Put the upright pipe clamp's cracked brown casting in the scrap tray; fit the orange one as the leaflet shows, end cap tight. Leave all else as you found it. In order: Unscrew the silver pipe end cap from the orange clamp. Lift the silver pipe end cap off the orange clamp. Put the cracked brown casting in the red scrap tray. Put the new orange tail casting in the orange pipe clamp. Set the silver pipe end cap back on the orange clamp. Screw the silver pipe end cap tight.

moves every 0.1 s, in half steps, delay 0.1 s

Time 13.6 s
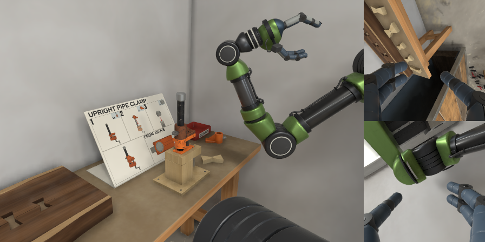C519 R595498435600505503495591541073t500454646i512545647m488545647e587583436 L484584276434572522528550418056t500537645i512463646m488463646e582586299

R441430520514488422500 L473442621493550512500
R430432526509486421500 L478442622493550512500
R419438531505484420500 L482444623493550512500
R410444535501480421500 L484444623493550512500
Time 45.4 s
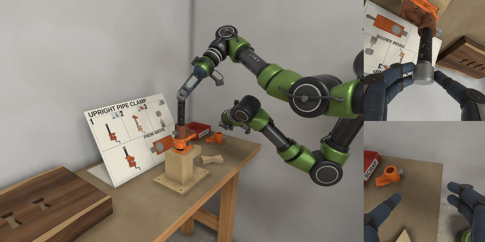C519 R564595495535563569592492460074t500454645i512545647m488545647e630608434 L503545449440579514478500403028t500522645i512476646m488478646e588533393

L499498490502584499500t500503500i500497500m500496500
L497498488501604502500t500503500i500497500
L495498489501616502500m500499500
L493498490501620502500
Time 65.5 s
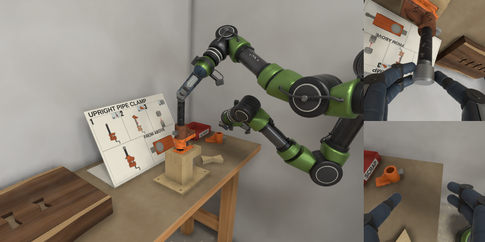C519 R564595495535563569592492460074t500454645i512545647m488545647e630608434 L503545448440579512480500402027t500522644i512478646m488478646e588532393

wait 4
L503496495500504500500t500488496i500510497m500510497
L503496495500512500500t500497499i500503499m500503499
L502496493500532500500t500501500i500499500m500499500
L502496493500556500500t500502500i500498500m500498500
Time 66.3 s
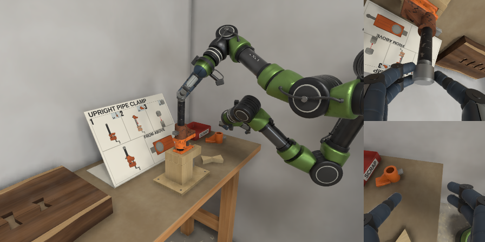C519 R564595495535563569592492460074t500454645i512545647m488545647e630608434 L503545448440579514478500402028t500523644i512477646m488478646e588533393

L499496490500584500500t500503500i500497500m500497500
L497498488501604502500t500503500i500497500m500497500
L495500489501616502500
L493498490502620501500
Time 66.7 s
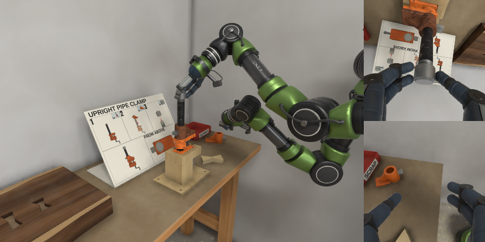C519 R564595495535563569592492460074t500454645i512545647m488545647e630608434 L503545448451580536441501419035t500527644i512474646m488475646e586548387

L493498491502622501500
L492496494502622501500
L493496496502624501500i500499500m500499500
L493496496502622501500
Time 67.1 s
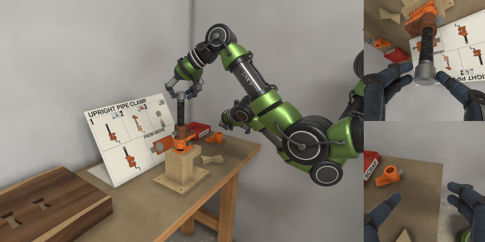C519 R564595495535563569592492460074t500454645i512545647m488545647e630608434 L502545448486580559403501476037t500528644i512473646m488474646e578555375

L493496498504610499500t500501501i500499500m500499500
L493496498504594499500i500499500m500499500
L496496499504582499500t500502501m500499500
L499496498502556499500
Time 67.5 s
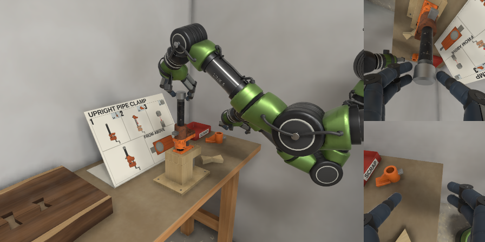C519 R564595495535563569592492460074t500454645i512545647m488545647e630608434 L501545448524579556408501539039t500528645i512472646m488473646e567543368

L503496497502532499500
hold
L503498497m500499500
hold
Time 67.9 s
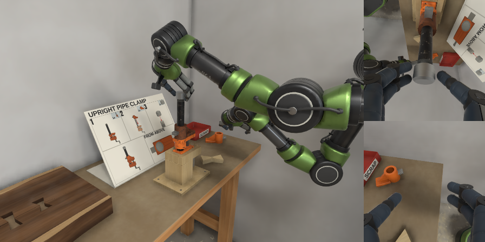C519 R564595495535563569592492460074t500454645i512545647m488545647e630608434 L501545448538579549421500561040t500529645i512472646m488472646e563531367

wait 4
L503500497
hold
hold
hold
Lt500497500i500503500m500503500
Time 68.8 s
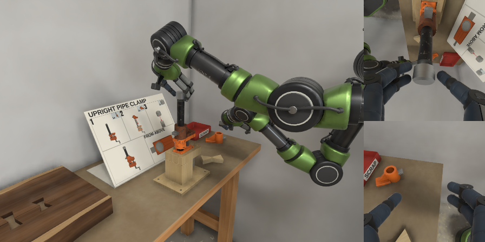C519 R564595495535563569592492460074t500454645i512545647m488545647e630608434 L501545448538579549421500561041t500529645i512472646m488471646e563531367

Lt500495500i500505500m500504500
Lm500504500
Lt500495500i500505500m500504500
Lm500504500
Lt500493498i500506499m500505499
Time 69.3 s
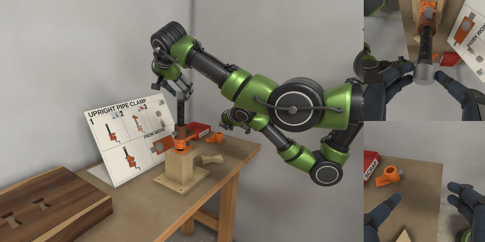C519 R564595495535563569592492460074t500454645i512545647m488545647e630608434 L501545448538579549421500561032t500525645i512476647m488475646e563531367

Lt500486495i500511497m500509498
Lt500485494i500512496m500509497
L503498497500496500500t500486495i500513496m500509497
L505498496500476500500t500488496i500512497m500508498
L507496494500450500500i500511497
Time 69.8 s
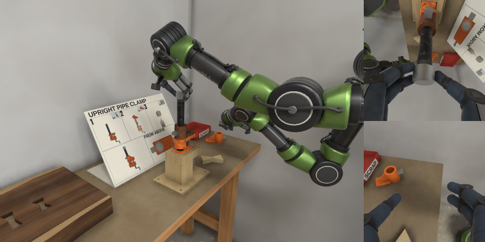C519 R564595495535563569592492460074t500454645i512545647m488545647e630608434 L501545448538579549421501561027t500522645i512477646m488479646e563531367

L509496493501428502500t500489497m500507498
L511498495501410502500t500488497m500508498
L513498496501390502500t500487496i500512497m500509498
L514498498500374500500t500485495i500513496m500509497
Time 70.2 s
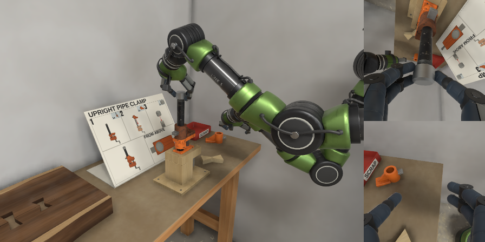C519 R564595495535563569592492460074t500454645i512545647m488545647e630608434 L501545448519579558405500530028t500523645i512477646m488479646e569546369

L515498500500364500500
L514498505500360500500t500486495i500512496
L512498507499358502500t500487496i500511497m500507498
L512498507499366502500
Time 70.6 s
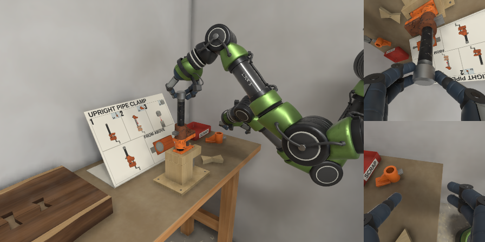C519 R564595495535563569592492460074t500454645i512545647m488545647e630608434 L502545448475579556409501458027t500523645i512478646m488479646e580555378

L510496506499384502500
L507498504498400501500
L505498503498418501500
L504498501498446499500
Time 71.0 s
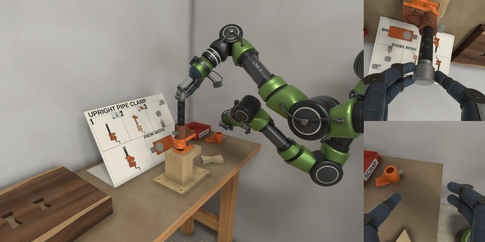C519 R564595495535563569592492460074t500454645i512545647m488545647e630608434 L502545449444579527458501409027t500523645i512478646m488479646e587543390

hold
Lt500490497i500509497m500505498
L503498497500498500500t500492498i500508498m500504499
hold
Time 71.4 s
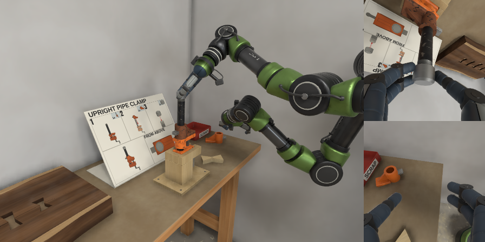C519 R564595495535563569592492460074t500454645i512545647m488545647e630608434 L502545449440579513480500402027t500523645i512478646m488479646e588531394

L503498497t500491498m500505499
Lt500490497
Lt500491498i500508498
L503498497500504500500t500496499i500503499m500502499
L503498497500508500500t500501500i500499500m500499500
L501498496500526500500t500502500i500498500m500498500
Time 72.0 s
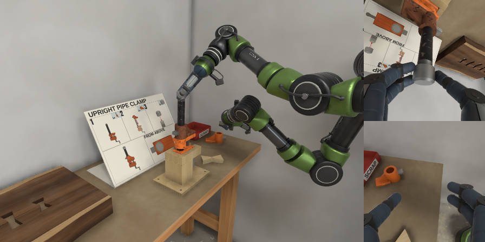C519 R564595495535563569592492460074t500454645i512545647m488545647e630608434 L503545449440579513480500402028t500523645i512477646m488478646e588531394

L500498494500548500500t500503500i500497500m500497500
L499500490500576500500t500504500i500496500m500496500
L497498488500598500500
L496498487501612502500t500502500
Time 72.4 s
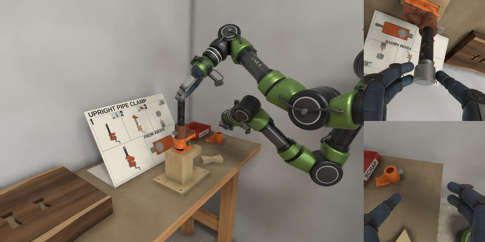C519 R564595495535563569592492460074t500454645i512545647m488545647e630608434 L503545449445579526458501409035t500527646i512474647m488475646e587542390

L494496487501620502500
L495496489501622502500m500499500
L493496491502622501500m500499500
L492496494502622501500m500498500
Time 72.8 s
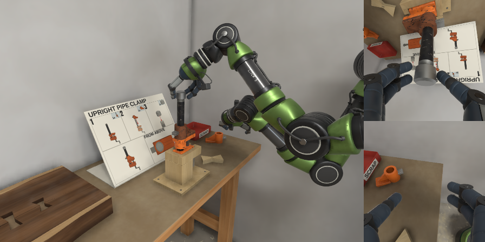C519 R564595495535563569592492460074t500454645i512545647m488545647e630607434 L502545448473580554411500454039t500529646i512472647m488473646e581554379

L491496496504622501500t500501500
L491494496504612501500
L493494498504598499500
L496496499504586499500
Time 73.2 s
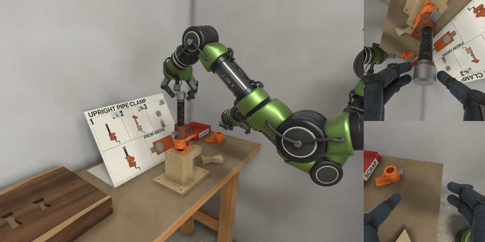C519 R564595495535563569592492460074t500454645i512545647m488545647e630608434 L501545448513580559402500522041t500529646i512472647m488472646e570548370

L498496499502566499500
L499496498502540499500
hold
hold
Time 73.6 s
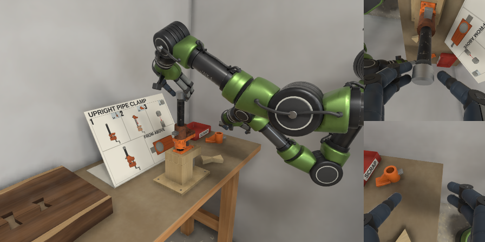C519 R564595495535563569592492460074t500454645i512545647m488545647e630608434 L501545448536579549419500559041t500530646i512472647m488471646e564532368

hold
hold
Lt500496500i500504500m500503500
Lt500495500i500505500m500504500
Lt500495500i500505500m500504500
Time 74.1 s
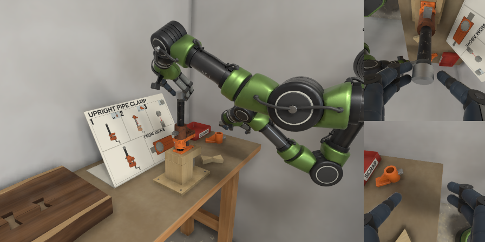C519 R564595495535563569592492460074t500454645i512545647m488545647e630608434 L501545448537579549421500561038t500528646i512473647m488473646e563530367

Lt500495500i500501500m500504500
Li500499500m500504501
L503500497t500497499i500503499m500501500
Lt500491496i500510497m500506498
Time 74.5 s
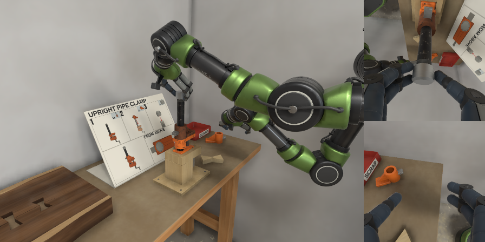C519 R564595495535563569592492460074t500454645i512545647m488545647e630608434 L501545448537579549421500561031t500523646i512474647m488476647e563530367

Lt500485494i500515496m500511496
L503498497500496500500
L505498495500474500500t500485495i500514496m500511497
L507496494500448500500t500484494i500515495m500512496
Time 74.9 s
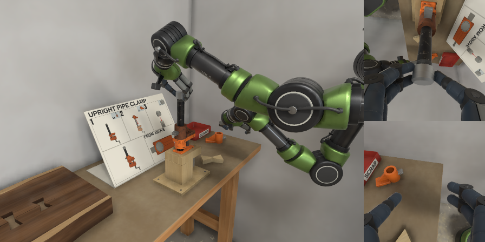C519 R564595495535563569592492460074t500454645i512545647m488545647e630608434 L501545448537579549420500560027t500521644i512476646m488478646e563531367

L508496492502426499500t500483493i500517495m500513496
L510498493500404500500
L513498494500386500500
L515496496500370500500
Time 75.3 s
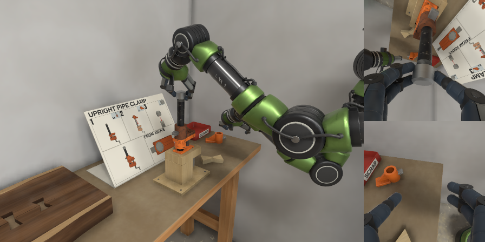C519 R564595495535563569592492460074t500454645i512545647m488545647e630608434 L501545448513579560402501520027t500521644i512477646m488478646e569547369

L514496498501362502500
L513496501501360502500
L514496505499360502500
L512496505498370501500
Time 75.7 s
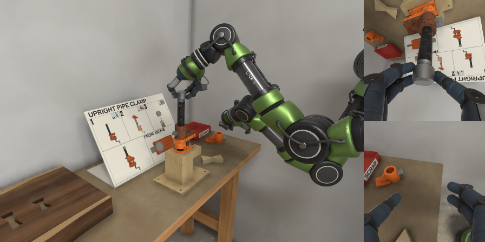C519 R564595495535563569592492460074t500454645i512545647m488545647e630608434 L502545448468579552416502446027t500521644i512477646m488478646e581555378

L510496506496386501500
L507496504496400501500
L509496502496424501500
L508496500498454501500
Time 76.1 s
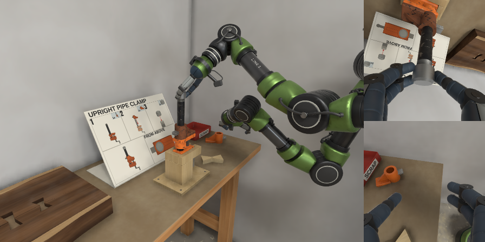C519 R564595495535563569592492460074t500454645i512545647m488545647e630608434 L502545448443579521466501406027t500521644i512477646m488479646e587542390

hold
L505496496500494500500
hold
hold
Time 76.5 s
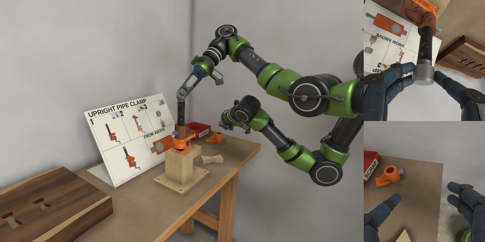C519 R564595495535563569592492460074t500454645i512545647m488545647e630608434 L502545448440579513480500402027t500521644i512477646m488478646e588532393

L503496497500504500500t500487496i500513497m500510497
L503496495500512500500t500495499i500504499m500503499
L502498493500532500500t500501500i500499500m500499500
L502498491500556500500t500502500i500498500m500498500
L499498490500584500500t500503500i500497500m500497500
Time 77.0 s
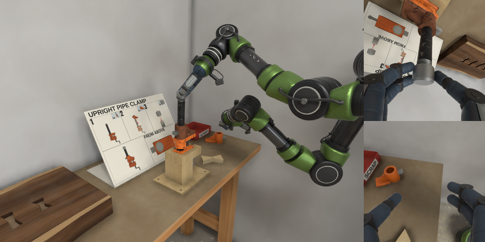C519 R564595495535563569592492460074t500454645i512545647m488545647e630608434 L502545448441579517473501404029t500522645i512475646m488477646e587535392

L497498488501604502500t500503500i500497500
L495500489501616502500i500498500m500498500
L493498490501620502500
L493498491502622501500
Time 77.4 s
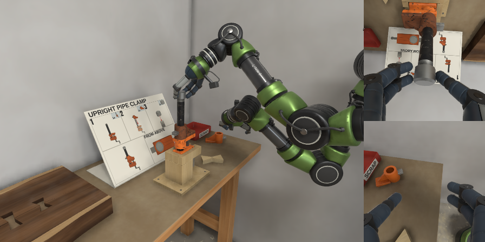C519 R564595495535563569592492460074t500454645i512545647m488545647e630608434 L502545448458580544428501431036t500526645i512473647m488474646e584552384

L492496494502622501500t500501500m500499500
L493496496504624501500m500499500
L493496496504620501500t500502500i500499500m500498500
L493496498504608501500
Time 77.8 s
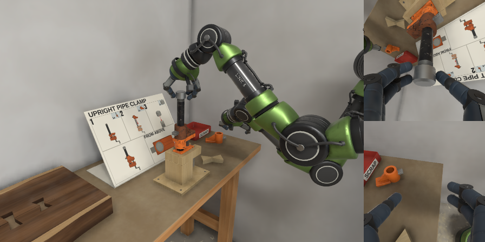C519 R564595495535563569592492460074t500454645i512545647m488545647e630608434 L502545448497580560400501493037t500527645i512472646m488473646e575553373

L493496498504594499500t500502501
L496496499504582499500
L499496498502558499500
L501496498502532499500
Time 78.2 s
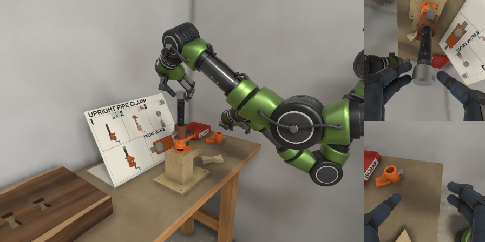C519 R564595495535563569592492460074t500454645i512545647m488545647e630608434 L501545448531579553413500549040t500529645i512472647m488472646e565538368

hold
hold
hold
hold
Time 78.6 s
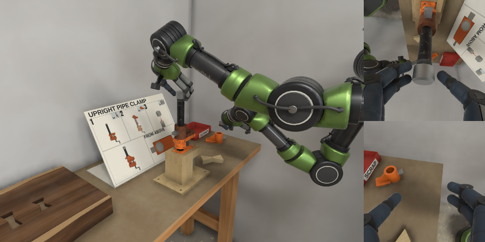C519 R564595495535563569592492460074t500454645i512545647m488545647e630608434 L501545448538579549421500561041t500530646i512472647m488472646e563530367

Lt500495500i500505500m500504500
hold
Lt500495500i500505500m500504500
Lt500496500i500504500m500504500
Lt500498499i500501499m500501500
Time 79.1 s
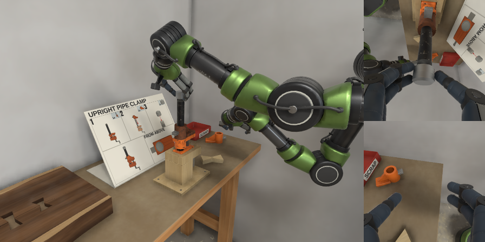C519 R564595495535563569592492460074t500454645i512545647m488545647e630608434 L501545448538579549421500561031t500524646i512476647m488476646e563530367

Lt500491497i500507498m500506499
Lt500483493i500513495m500512496
Lt500480492i500516495m500515495
L505498495500490500500t500482493m500513496
L507496494500466500500t500481493i500517495m500514496
L509496493501442502500
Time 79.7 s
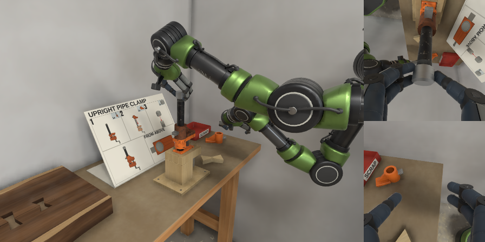C519 R564595495535563569592492460074t500454645i512545647m488545647e630608434 L501545448537579550419501559027t500522644i512477646m488478646e563531367

L510496493501422502500
L513496494500402500500
L513498496500382500500
L516498498500368500500t500482494i500515496m500513496
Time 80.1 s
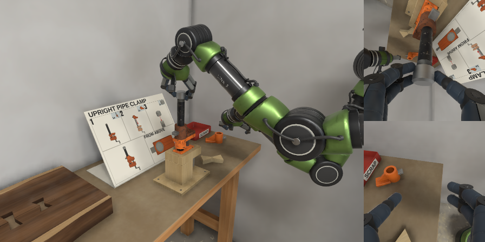C519 R564595495535563569592492460074t500454645i512545647m488545647e630608434 L501545448511579560401501517027t500522644i512478646m488478646e570548369

L516498500501362502500
L515496502501360502500
L514498505498360501500t500483494i500514496m500512496
L510498507498374501500t500484494
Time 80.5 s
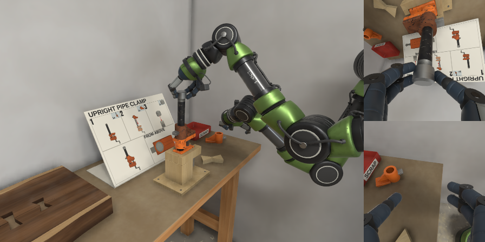C519 R564595495535563569592492460074t500454645i512545647m488545647e630608434 L502545448465579551418502442027t500522645i512478646m488478646e582555379

L510496507496390501500i500513496m500511496
L508498506496404501500t500485495m500511497
L507496502498430501500
L506496498498458501500
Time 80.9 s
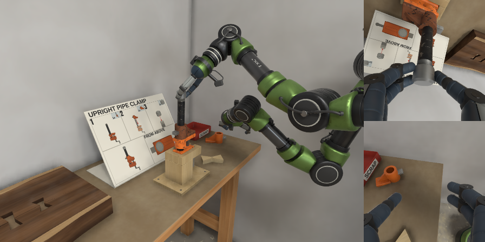C519 R564595495535563569592492460074t500454645i512545647m488545647e630608434 L502545449442579520468501405027t500522645i512477646m488478646e587541391

hold
hold
hold
hold
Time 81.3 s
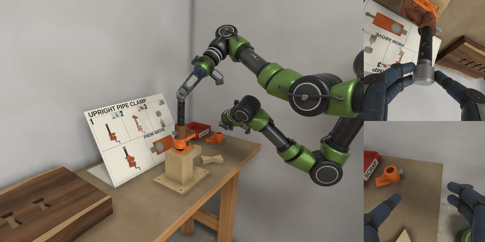C519 R564595495535563569592492460074t500454645i512545647m488545647e630608434 L502545448440579512480500402027t500522645i512477646m488478646e588532393

hold
hold
L505496496
Lt500486495i500512496
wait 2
L505496495500504500500t500491497i500508498m500507498
L505496495500512500500t500498500i500502500m500502500
L502496493500532500500t500501500i500499500m500499500
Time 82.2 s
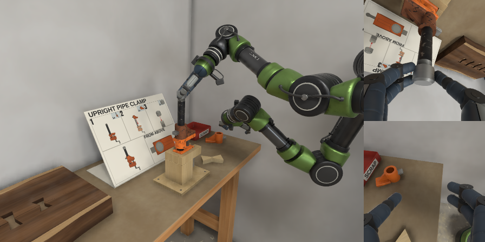C519 R564595495535563569592492460074t500454645i512545647m488545647e630608434 L503545449440579513480500402027t500522645i512477646m488478646e588532393

L502496491500556500500t500502500i500498500m500498500
L499498490500584500500t500503500i500497500m500497500
L496498487501604502500t500503500i500496500m500496500
L494498487501616502500i500497500
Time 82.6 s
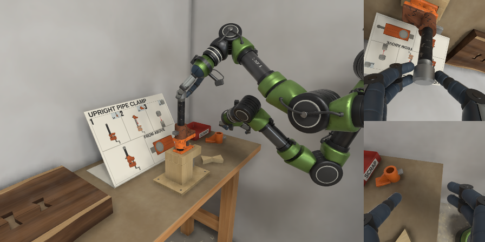C519 R564595495535563569592492460074t500454645i512545647m488545647e630608434 L503544448446579528454501411033t500525645i512475647m488476646e587544389

L493498490501620502500t500502500
L493498491502622501500
L492498494502622501500
L492496494502624501500t500501500m500499500
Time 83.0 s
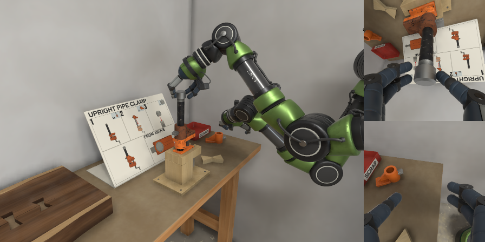C519 R564595495535563569592492460074t500454645i512545647m488545647e630607434 L502545448476580555409501459039t500528645i512472647m488473647e580555378

L491494496504622501500
L493494498504610499500
L494494500504594499500t500501500
L496496499504582499500
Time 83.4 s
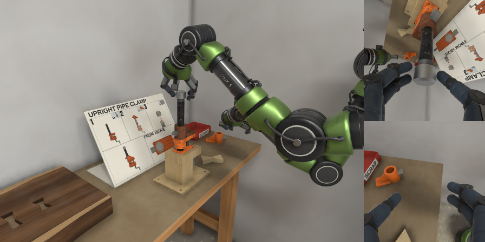C519 R564595495535563569592492460074t500454645i512545647m488545647e630608434 L502545448517579558404500527040t500529645i512472647m488472647e569547369

L499496498502556499500
L501496498502532499500
L503498497
L503498497
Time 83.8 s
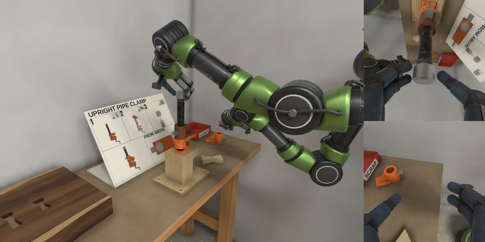C519 R564595495535563569592492460074t500454645i512545647m488545647e630608434 L501544448537579549420500560040t500530645i512472647m488472647e563531367

hold
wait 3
L503500497
hold
hold
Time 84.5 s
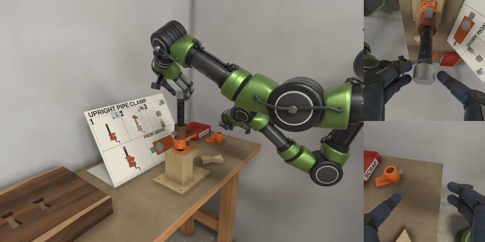C519 R564595495535563569592492460074t500454645i512545647m488545647e630608434 L501544448538579549421500561040t500530645i512472647m488472647e563530367

hold
Lt500497500i500503500m500503500
Lt500490500i500505500m500510500
Li500505500m500506500
Lt500496500i500505500m500505500
Lt500502500i500505500m500500499
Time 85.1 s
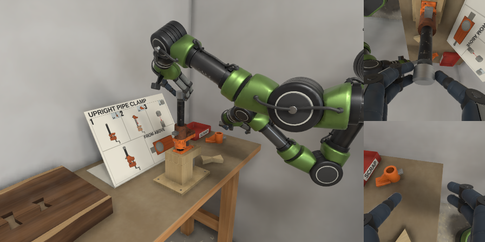C519 R564595495535563569592492460074t500454645i512545647m488545647e630608434 L501545448538579549421500561030t500524646i512476647m488477647e563531367

Lt500491497i500506498m500507498
Lt500480492i500513495m500514495
Lt500475490i500516494m500518494
L503498497500496500500
L503498495500476500500i500517494
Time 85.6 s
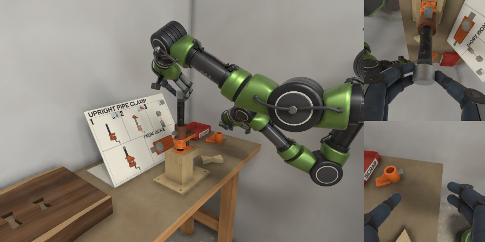C519 R564595495535563569592492460074t500454645i512545647m488545647e630608434 L501545448538579549421500561027t500522645i512478646m488479646e563531367

L507496494500450500500m500517494
L509496493501430502500t500477490i500518494m500518494
L510498493501410502500t500475489i500519493m500519493
L513498494501392502500
